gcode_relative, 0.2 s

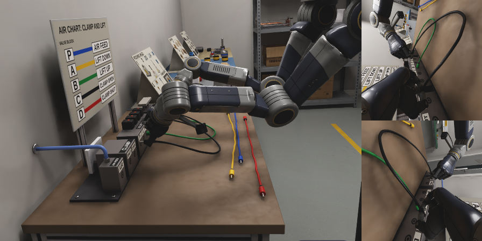R 653 -46 927, 65 4 -76, -3 100 3, 3, tips 18 33 107, 18 57 109, 6 45 63, -10 43 55, -22 42 50. L 653 151 926, 63 -5 -77, 4 100 -4, 3, tips 18 -33 107, 18 -57 108, 6 -45 63, -10 -44 55, -22 -42 51. Base. Camera 426 1006 1282, 14 -94 -32, -99 -11 -9

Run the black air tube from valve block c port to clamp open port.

T1 G91 G1 X0.2 Y-0.2 Z-1.8 A0.0 B0.0 C0.0 S0.0
T2 G91 G1 X0.3 Y-0.2 Z-1.0 A0.0 B0.0 C0.0 S0.0
